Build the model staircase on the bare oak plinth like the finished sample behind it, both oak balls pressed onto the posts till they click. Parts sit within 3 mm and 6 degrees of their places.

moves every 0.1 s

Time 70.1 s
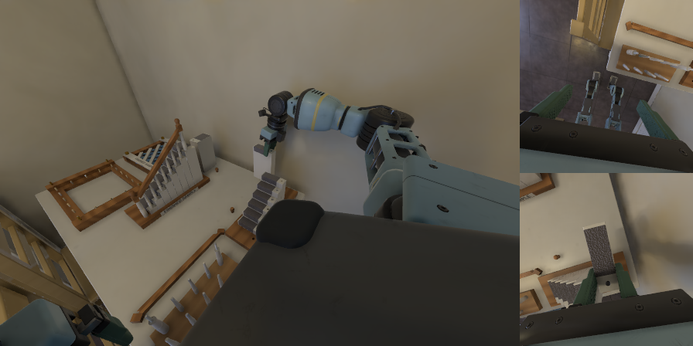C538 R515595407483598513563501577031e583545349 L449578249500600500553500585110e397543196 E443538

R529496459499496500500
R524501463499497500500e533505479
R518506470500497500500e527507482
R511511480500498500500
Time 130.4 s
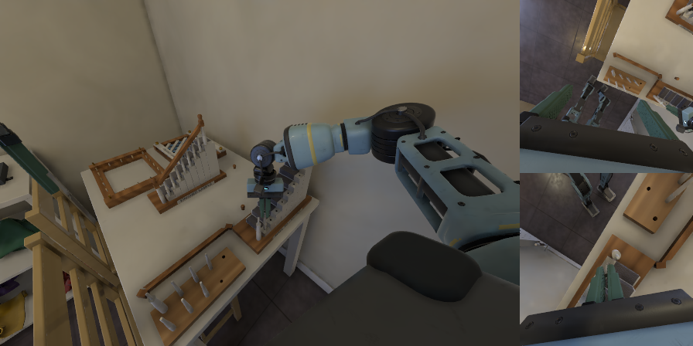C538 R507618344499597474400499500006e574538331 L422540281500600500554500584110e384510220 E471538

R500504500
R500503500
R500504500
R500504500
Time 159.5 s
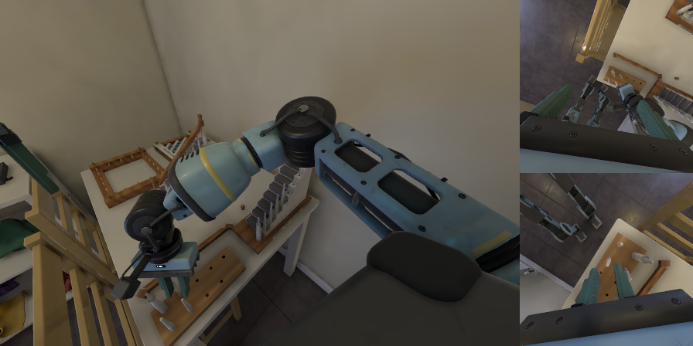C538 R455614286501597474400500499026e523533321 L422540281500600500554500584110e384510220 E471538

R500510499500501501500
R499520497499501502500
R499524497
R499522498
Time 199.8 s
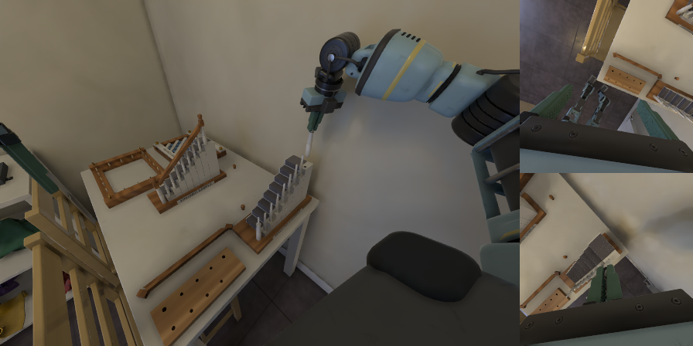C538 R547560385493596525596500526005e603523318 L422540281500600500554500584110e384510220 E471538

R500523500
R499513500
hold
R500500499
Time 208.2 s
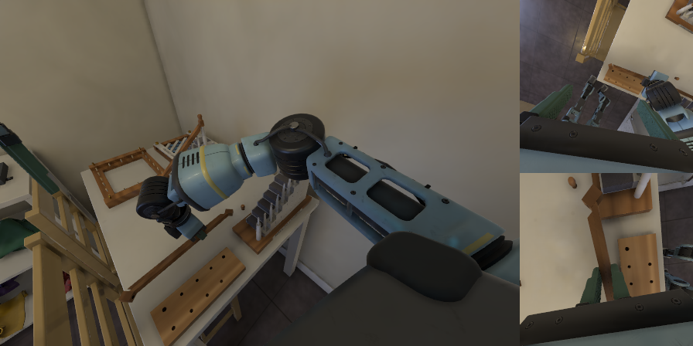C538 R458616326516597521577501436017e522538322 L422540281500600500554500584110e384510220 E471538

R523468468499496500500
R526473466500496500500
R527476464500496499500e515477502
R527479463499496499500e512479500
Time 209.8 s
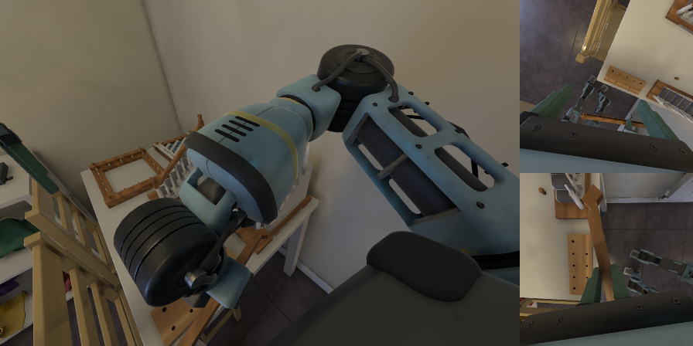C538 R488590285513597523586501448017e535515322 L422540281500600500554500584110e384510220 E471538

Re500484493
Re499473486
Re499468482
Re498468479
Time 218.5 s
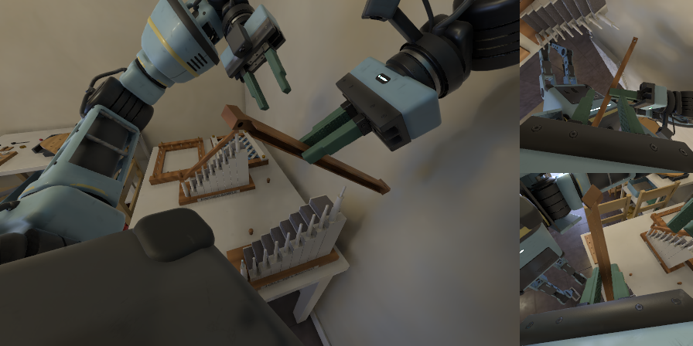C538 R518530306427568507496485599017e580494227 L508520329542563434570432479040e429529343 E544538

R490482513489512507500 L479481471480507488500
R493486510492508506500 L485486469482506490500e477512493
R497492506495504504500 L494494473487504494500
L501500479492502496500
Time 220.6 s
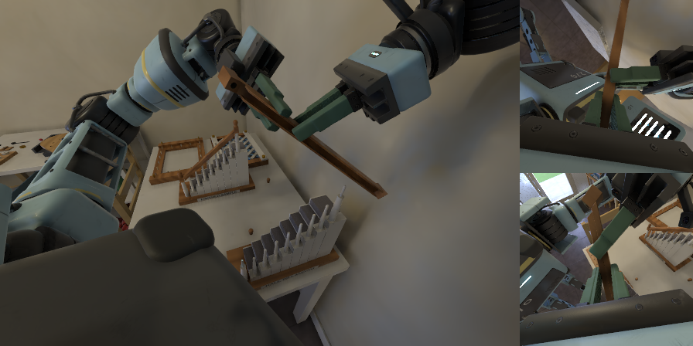C538 R516524309423563508507496600017e577495231 L509521307545537419558418494015e418537341 E544538

hold
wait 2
R500500500500500499517
hold
R500500500500500500500
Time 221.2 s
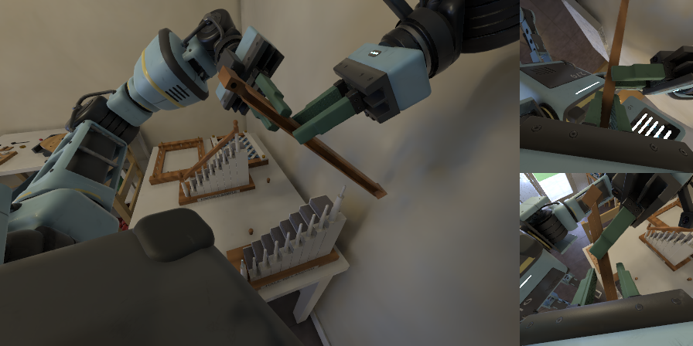C538 R516524309423563508507496600034e576494231 L509521307545537419558418494015e418537341 E544538

hold
R506495499e499496497
R518486498
R527491491500501498500
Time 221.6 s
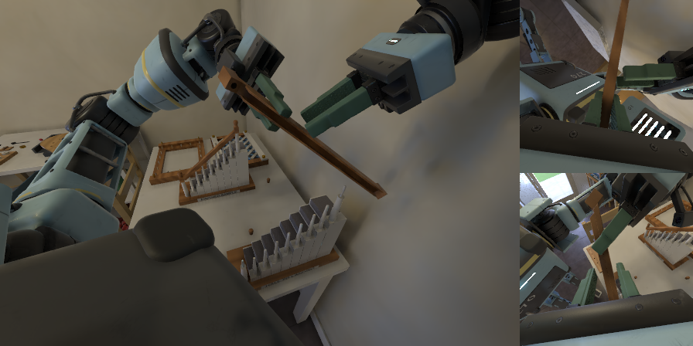C538 R521521308423563508507496600034e577493229 L509521307545537419558418494015e418537341 E544538

R532509480499502494500
R530527472499502491500e527495471
R524538469499503489500e529500471
R519544468498504488500e526502473 L504502500501497501500
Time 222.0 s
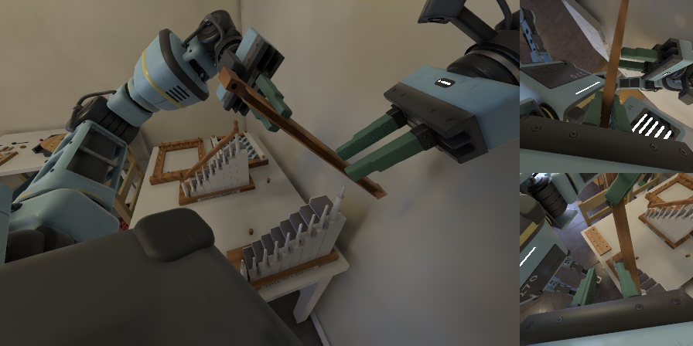C538 R532534296433574510511496599034e587492218 L509521307545538419558419494015e418537341 E544538

R516545469498504487500e522503476 L511506500503491502500
R516545469498503486500e518503479 L518510500506485504500
R516546469497503485500e517506483 L524514500508479507500
R516547469497504485500e513505485 L526515501509475508500
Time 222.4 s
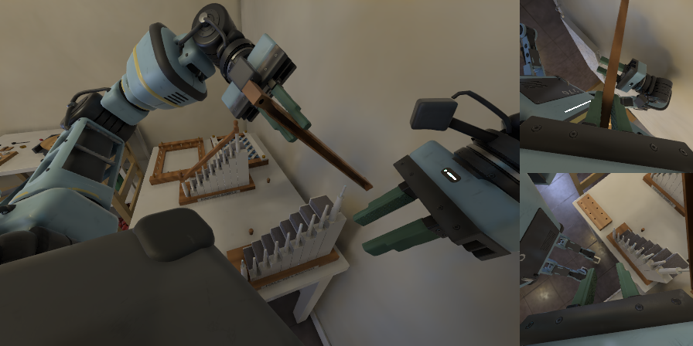C538 R539554283451586511516497599034e596494209 L518526307560549437565424502015e417536341 E544538

R515546469497505485500e511505488 L525516502509473509500
R515547470497505485500e509507493 L523517503509472511500
R514547473497504485500e507507498 L520516503508471512500
R514549475496504486500e502506505 L518516503506471513500
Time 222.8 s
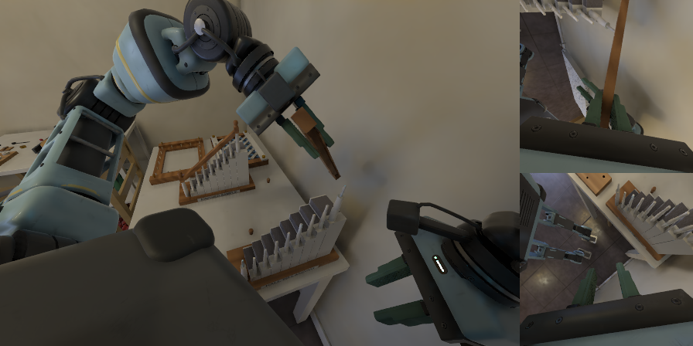C538 R545576270472595509523498597034e600497205 L528534308569566472572434523015e420529341 E544538

R513549477496504486500 L517516503504471513500
R511551480496504487500 L515517503503471514500
R509552484496504488500 L512517503501471514500e533470498
R508549487496503489500 L511517503500471514500e534468495
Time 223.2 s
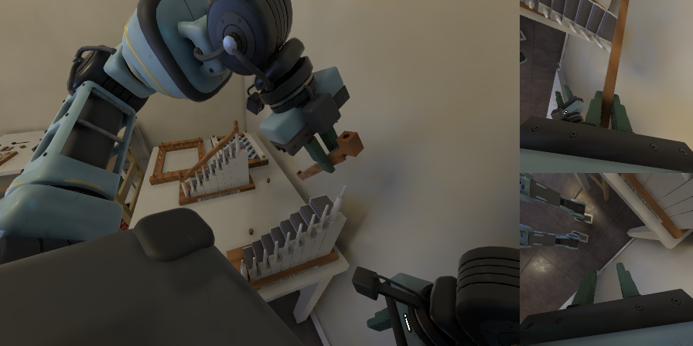C538 R550599262490599504529499596034e595496213 L534541309559581503568449552015e433516341 E544538

R506544491497502491500 L510517502498471513500
R504538494498502493500 L509518501497471513500
R503531497498502495500 L508519500496471513500
R502520499499501497500 L507520500494471512500
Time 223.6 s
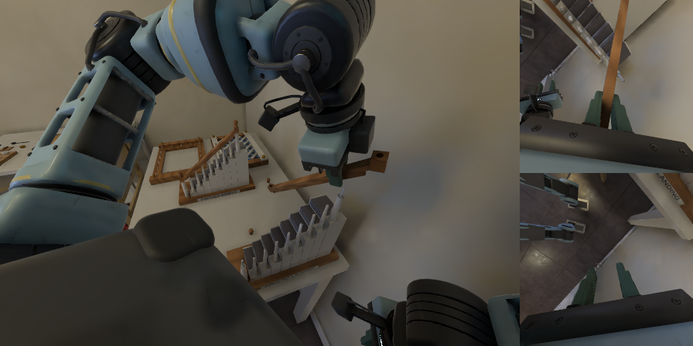C538 R551614260500600500531500595034e587499226 L538549310536591519547464580015e450506337 E544538

R501508500 L506521499493471512500
L505522498491472511500e531493492
L505522497490472510500
R499500500 L504523497490472508500
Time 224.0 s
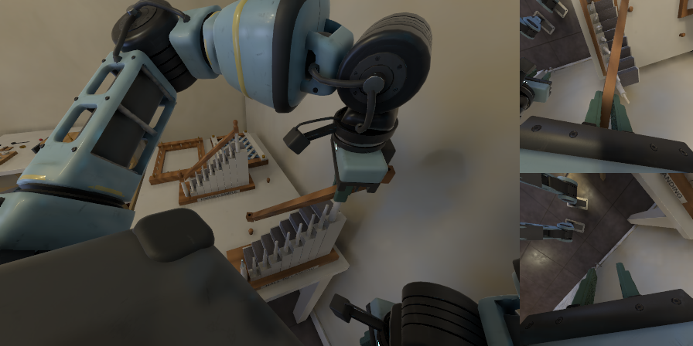C538 R551615260500600500531500595034e586500228 L540559309512598516512482598015e464503334 E544538

L503525496489473507500
L502525497489475505500
L501523497491479504500
L500519498493484503500
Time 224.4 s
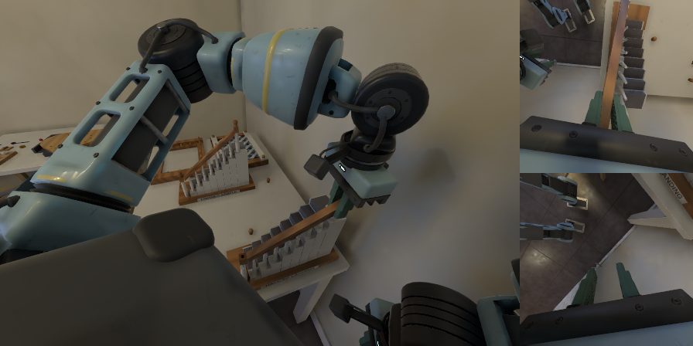C538 R551615260500600500531500595034e586500228 L541569307501600504478497598015e470508335 E544538

L500516498495489502500
L500511499497494500500
L500505500
hold
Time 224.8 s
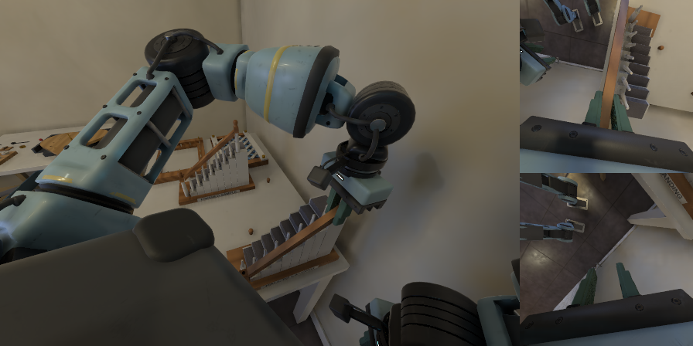C538 R551615260500600500531500595034e586500228 L541573307500600500471500596015e471510337 E544538

L500500500500500500500
hold
L499500505
L496500515500499500500e493500502
L494501524e488502504
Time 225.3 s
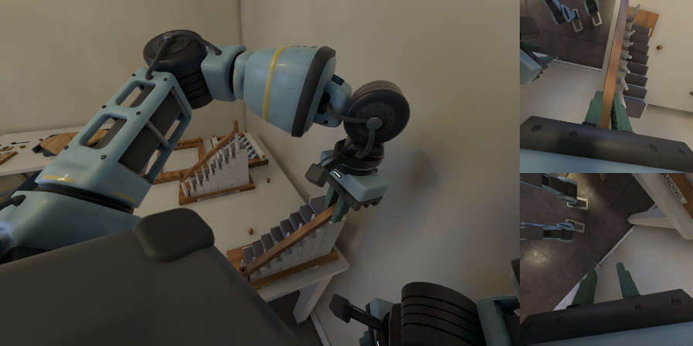C538 R551615260500600500531500595034e586500228 L541574310500600500470500595015e469511337 E544538

L494502527
L495506522500499500500
L497507513
L499507506
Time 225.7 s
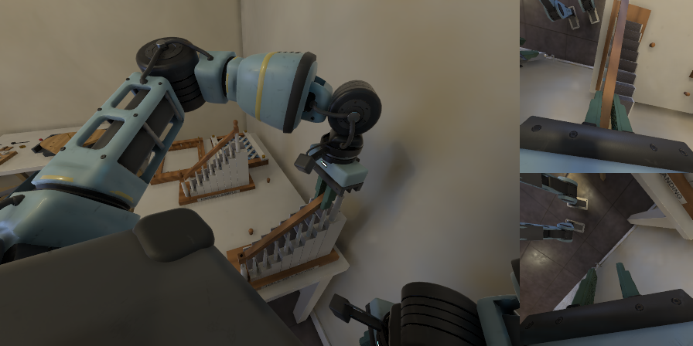C538 R551615260500600500531500595034e586500228 L538576319500600500469500595015e465513339 E544538

hold
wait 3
L500500499
hold
hold
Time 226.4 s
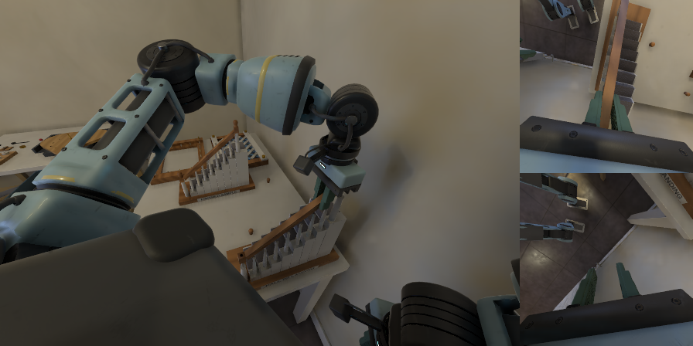C538 R551615260500600500531500595034e586500228 L538577320500600500469500595015e465514340 E544538

hold
L501501500
L501502500
L500503501
L499504500
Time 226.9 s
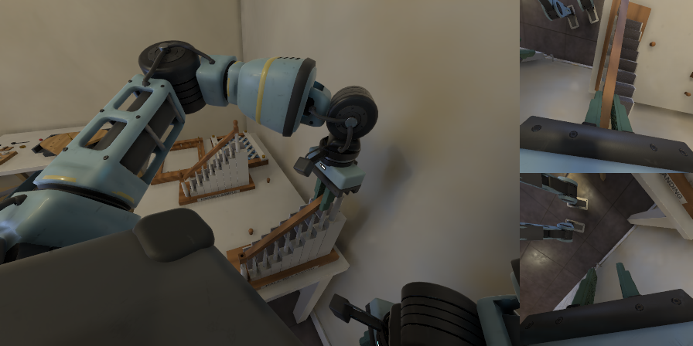C538 R551615260500600500531500595034e586500228 L539578320500600500469500595015e465514340 E544538

L499505500
L500506500
hold
hold
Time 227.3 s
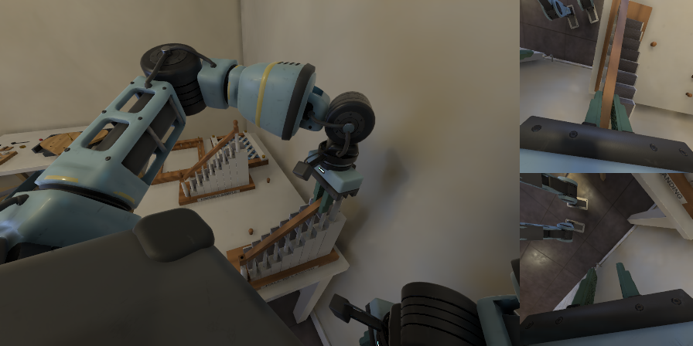C538 R551615260500600500531500595034e586500228 L539579320500600500469500595015e465515340 E544538

L500500500
hold
L500501500
L500504500
L500507500
L500509500
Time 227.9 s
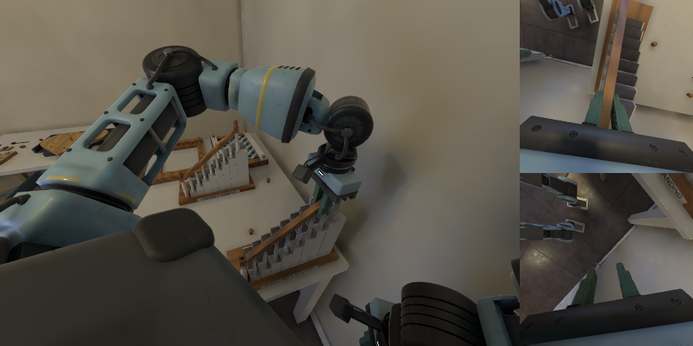C538 R551615260500600500531500595034e586500228 L539582320500600500469500595015e465516340 E544538

L500509500
L500507500
L500506500
L500505500
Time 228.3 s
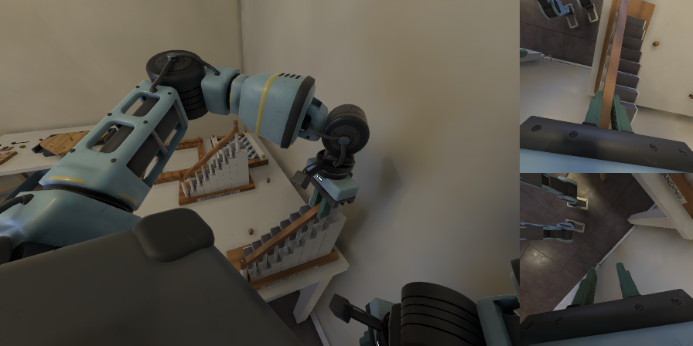C538 R551615260500600500531500595034e586500228 L539585320500600500469500595015e466517341 E544538

L500505500
L500504500
L500503500
L500502500
hold
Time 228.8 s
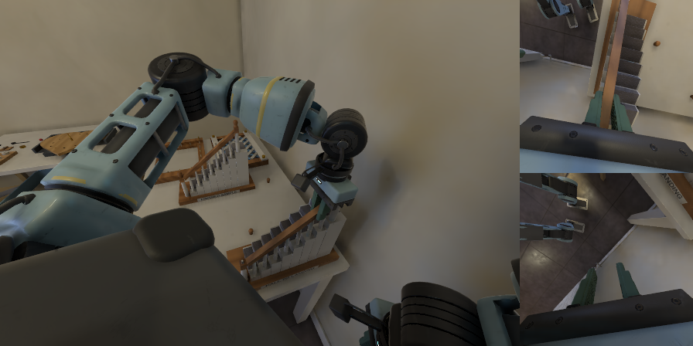C538 R551615260500600500531500595034e586500228 L539586320500600500469500595015e466518341 E544538

hold
L500501500500500500515
hold
hold
hold
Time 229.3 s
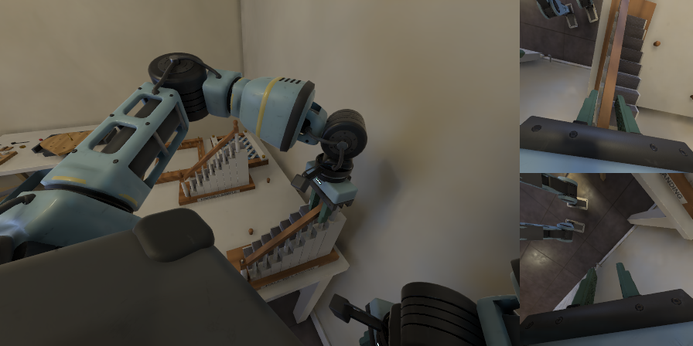C538 R551615260500600500531500595034e586500228 L539587320500600500469500595030e466518341 E544538

L500492500
L500477500e497488496
L497466502499499501500e494484495
L491462507499497503500e491484495
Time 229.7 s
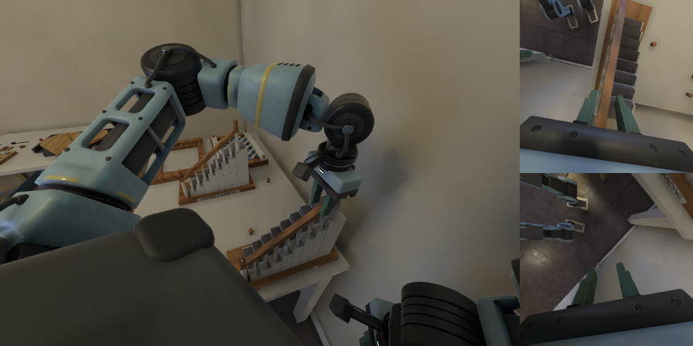C538 R551615260500600500531500595034e586500228 L538578320500600499468500595030e465514340 E544538

R500500500 L482478514498495505500
L473506521497493507500
L470529524497492508506
L471538523497491509500
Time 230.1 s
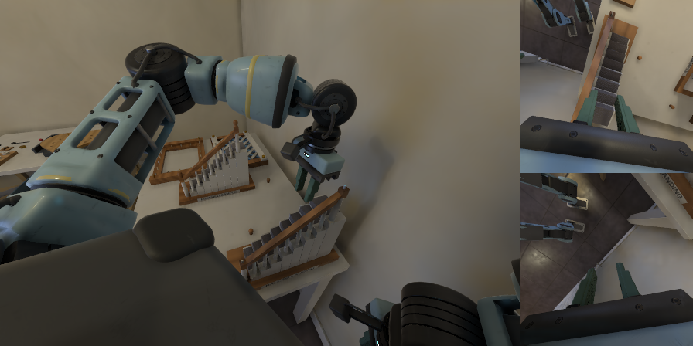C538 R551615260500600500531500595034e586500228 L528578328491599495459501591032e458516342 E544538

L473540521496491509500
L474541519495490509500e491520507
L474541519495490509500e492519506
L475541519495490508500e494520505
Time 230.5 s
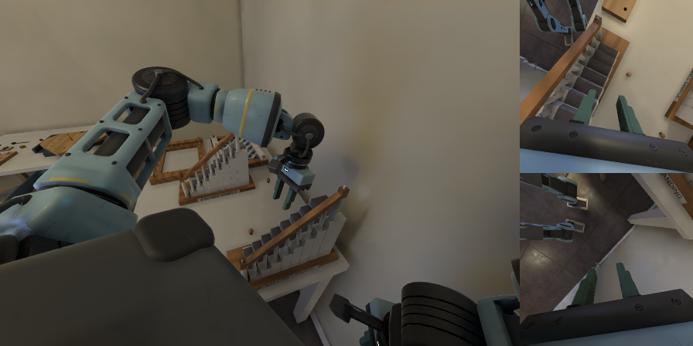C538 R551615260500600500531500595034e586500228 L518594336480597487448500585036e453525345 E544538

L475541519494490508500e495522505
L475541518494490508500e496521504
L476541517495491507500
L477541516495492507500
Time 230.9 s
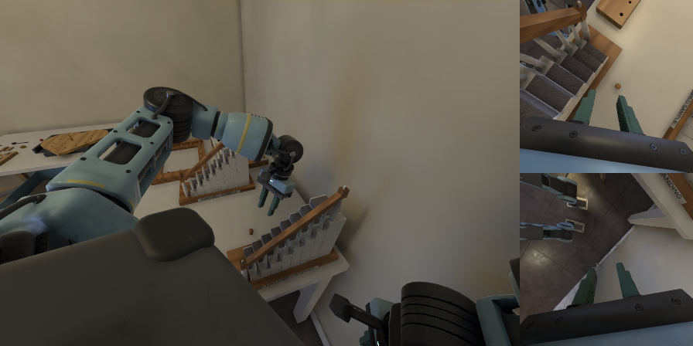C538 R552616260500600500531500595034e586500228 L506615345471592474434500575036e452535347 E544538

L478540514495493506500
L483535511496494504500
L487531507497495503500
L491525502498497502500e501520501
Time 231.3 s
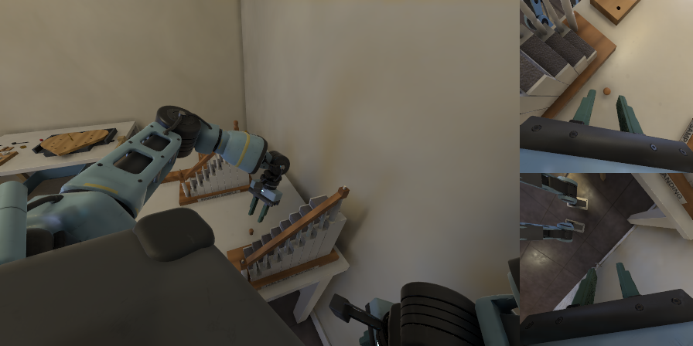C538 R552616260500600500531500595034e586500228 L498629350467588465428500569036e453545348 E544538

L495517500e497515500
hold
hold
L500500500500500500500
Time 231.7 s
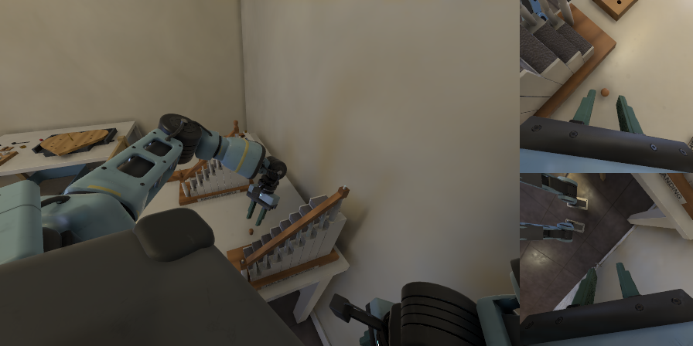C538 R551615260500600500531500595034e586500228 L496635350466587463426500568036e452549348 E544538

hold
L498505498
L496514495
L494522494
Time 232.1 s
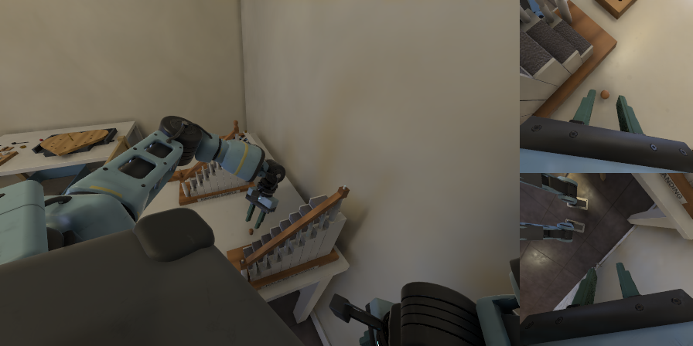C538 R551616260500600500531500595034e586500228 L495639349466587463426500568036e452550348 E544538

L495525495
L497522497
L498518498
L499511499500499500500
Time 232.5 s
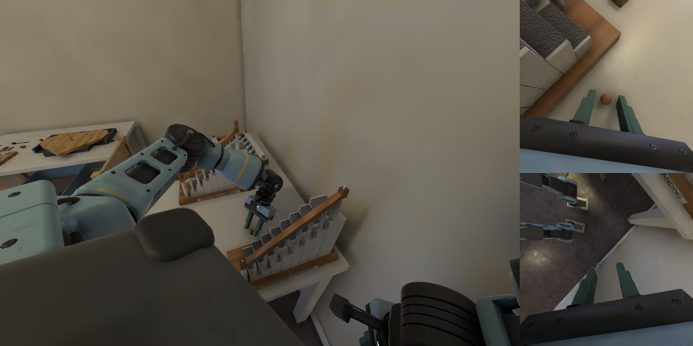C538 R551616260500600500531500595034e586500228 L493648347466587463426500568036e453555347 E544538

hold
L500501499500500500500
L500500499500500500464
L500500500
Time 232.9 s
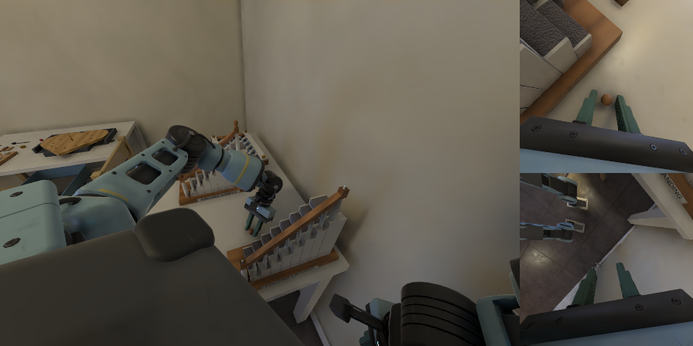C538 R551615260500600500531500595034e586500228 L493648347466587463426500567024e453556347 E544538

hold
hold
hold
hold
L499489500500501500500
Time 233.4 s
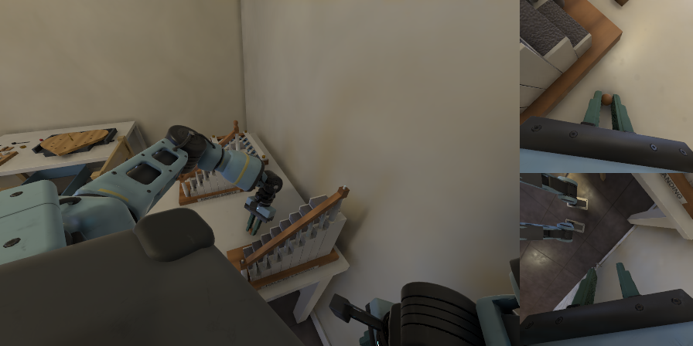C538 R551616260500600500531500595034e586500228 L493648347466587463426500567018e453556347 E544538

L499477499
L500465498500502500500
L500457494500504500500
L499452489500505500500e486474500
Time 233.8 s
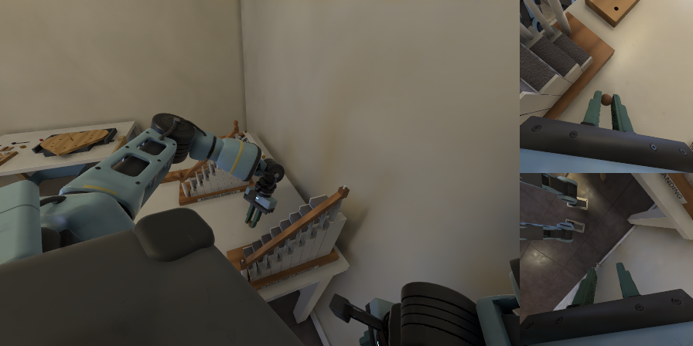C538 R551616260500600500531500595034e586500228 L493632345465587465429500571018e448548348 E544538

L498452482499506501500e487474499
L498456474499506501500e489479499
L497462467499506500500e488482498
L497469459499506500500
